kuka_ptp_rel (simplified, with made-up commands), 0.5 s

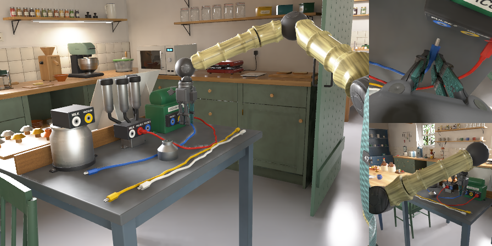R joints 160 63 1 93 -63 -69 39, 646 -685 70, 1 1 -100, -58 -82 -1, 16. Torso joints 535. Camera 626 769 433, 2 -97 -25, -100 -1 -4

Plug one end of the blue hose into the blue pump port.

PTP_REL {A1 -1.08, A2 -0.30, A3 0.86, A4 -0.91, A5 0.45, A6 -0.10, A7 -0.44}
GRIP(0.1)
SET_torso({t1 -1.4})
